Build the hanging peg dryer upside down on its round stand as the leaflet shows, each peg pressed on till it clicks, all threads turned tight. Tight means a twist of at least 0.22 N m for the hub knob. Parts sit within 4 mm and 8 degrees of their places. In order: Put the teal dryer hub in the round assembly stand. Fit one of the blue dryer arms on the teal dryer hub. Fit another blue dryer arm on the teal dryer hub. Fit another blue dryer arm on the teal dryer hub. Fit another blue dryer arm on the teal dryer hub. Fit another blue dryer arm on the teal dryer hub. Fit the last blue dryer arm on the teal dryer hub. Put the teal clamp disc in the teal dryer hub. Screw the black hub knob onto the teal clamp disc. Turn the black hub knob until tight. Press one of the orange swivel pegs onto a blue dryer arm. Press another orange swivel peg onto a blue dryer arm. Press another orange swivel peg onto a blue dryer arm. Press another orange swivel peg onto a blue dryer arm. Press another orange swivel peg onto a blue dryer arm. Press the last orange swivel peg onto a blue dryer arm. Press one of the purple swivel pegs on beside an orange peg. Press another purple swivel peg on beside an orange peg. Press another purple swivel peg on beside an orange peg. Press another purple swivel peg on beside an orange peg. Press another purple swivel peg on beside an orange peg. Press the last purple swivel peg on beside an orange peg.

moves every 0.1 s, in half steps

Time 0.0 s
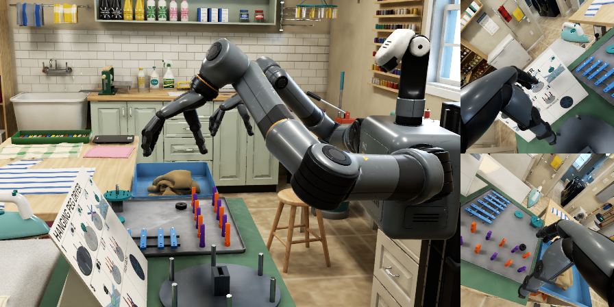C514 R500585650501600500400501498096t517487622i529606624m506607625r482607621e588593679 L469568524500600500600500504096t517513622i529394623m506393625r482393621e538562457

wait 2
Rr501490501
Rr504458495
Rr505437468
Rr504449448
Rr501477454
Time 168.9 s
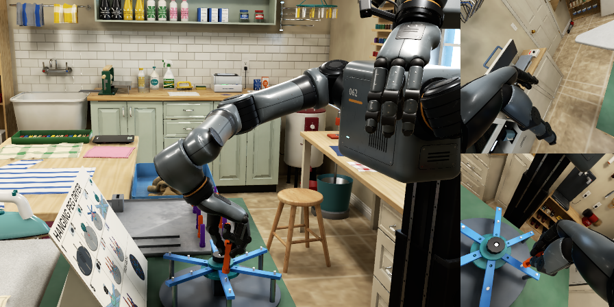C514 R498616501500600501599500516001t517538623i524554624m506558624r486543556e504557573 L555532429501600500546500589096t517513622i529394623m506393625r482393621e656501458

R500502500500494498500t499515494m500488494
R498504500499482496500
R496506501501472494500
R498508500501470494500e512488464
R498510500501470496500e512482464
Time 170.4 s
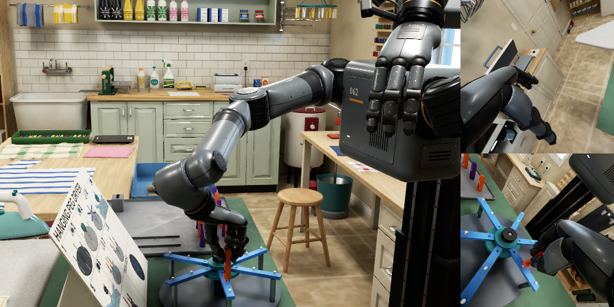C514 R497620501508600503581492558001t517539622i524554623m506558624r486543556e510551558 L555532429501600500546500589096t517513622i529394623m506393625r482393621e657500458

Rm500484492
Rt501522490
R498506500
R500498500e498492499
R503496497502502508500
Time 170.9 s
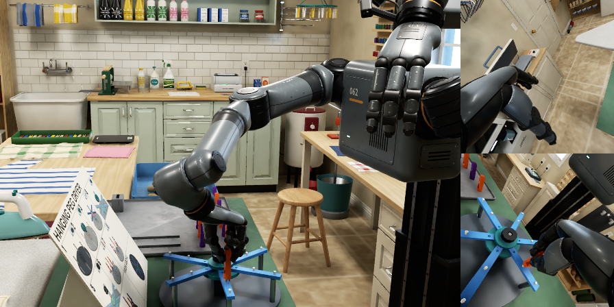C514 R497620501508600503581492558001t517539622i524554623m506558624r486543556e510550558 L555532429501600500546500589096t517513622i529394623m506393625r482393621e657500458

R507496496505502519500
R508500498507502521500
R506504499
R502506500501500504500
hold
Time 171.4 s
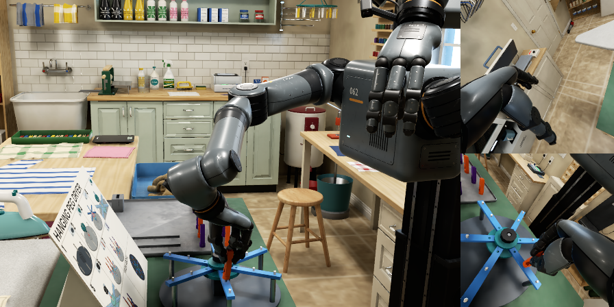C514 R498620500496600507582500557000t517539622i524554623m506558624r486543556e509548559 L555532428501600500546500589096t517513622i529394623m506393625r482393621e657500458

hold
hold
hold
R500508500m500483491
R500514500
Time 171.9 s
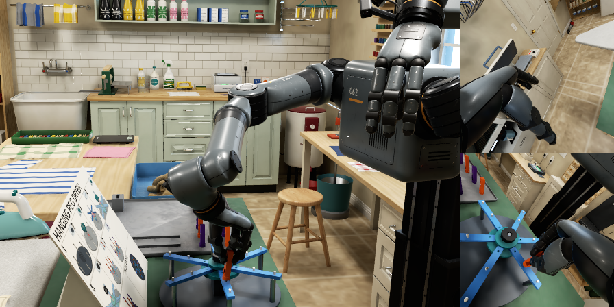C514 R498620500496600507582500557000t517539622i524554623m506558624r486543556e509548559 L555532428501600500546500589096t517513622i529394623m506393625r482393621e657500458

R498520500
R498522500
hold
R498514500
hold
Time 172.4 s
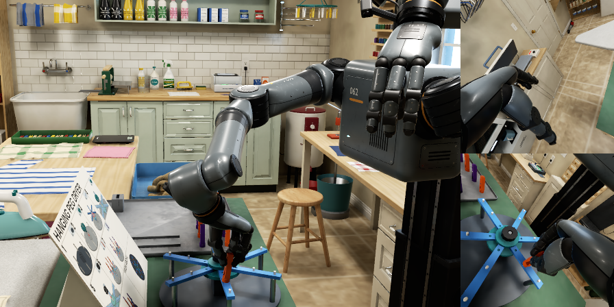C514 R497622500496600507582500557000t517539622i524553623m506558624r486543556e510549558 L555532429501600500546500589096t517513622i529394623m506393625r482393621e657500458

hold
R495506503498506492500
R491500504495510487500
R492500502495506489500
hold
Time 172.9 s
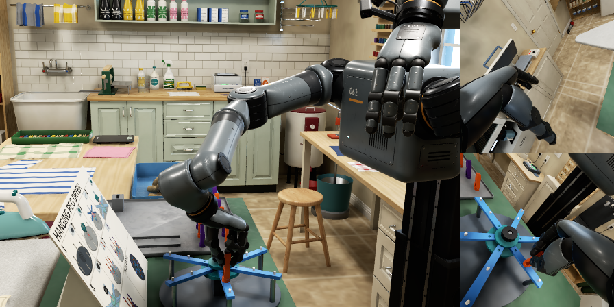C514 R496622501502600504585496553000t517539622i524553623m506558624r486543556e509550559 L555532428501600500546500589096t517513622i529394623m506393625r482393621e657500458

hold
hold
Rt500516494i500494498m500487493
R500502500t500506498i500498499m500495498
R500500500t500499500i500501500m500501500
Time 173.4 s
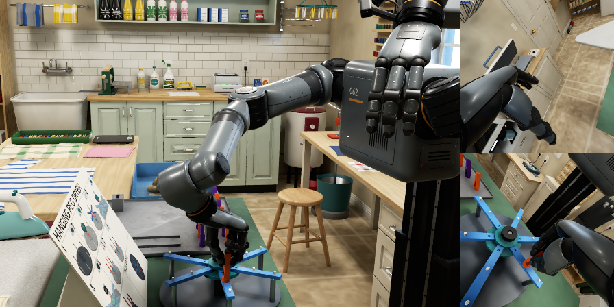C514 R497622501503600504584495553002t517538622i524554624m506558624r486543556e509550559 L555532428501600500546500589096t517513622i529394623m506393625r482393621e657500458

R500496500t500499500i500501500m500501500
R500480500t500499500i500502500m500502500
R500462502t500498500i500502500m500502500
R499450506500502500500t500494500i501507500m500505499r500499502e484470518
R498450517500506500500t500490501i501511501m500509500r500499505e478468530
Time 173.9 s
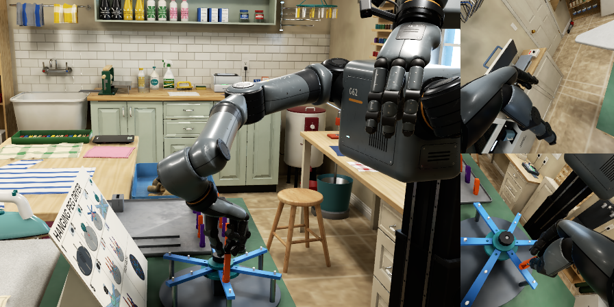C514 R497615501502600504585496553009t517535623i524557624m506563624r486542557e507546561 L555532428501600500546500589096t517513622i529394623m506393625r482393621e656500458

R490462554500516500500i501510501m500506500r500498507e463474577
R483476594500526500500t500494501i501507501r500498506e454480616
R479488618500532500500t500497500r500499505e461488641
R479496626500536500500e478488643 Le500498500
R483502625501540498500r500500502e494486637
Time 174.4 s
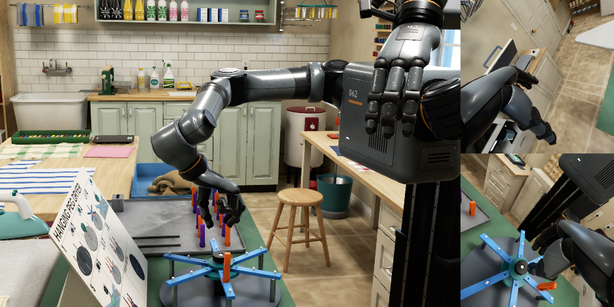C514 R492609525502600503595497531027t517525624i525568625m506569624r487540565e497541592 L555532429501600500546499589096t517513622i529394623m506393625r482393621e656501458

R482504622502542500500e508482638
R483508619500542500500r500500501e521486633
R481508620500544500500e532484624
R480510624502546500500e541482613
R482512624500546500500e552482607
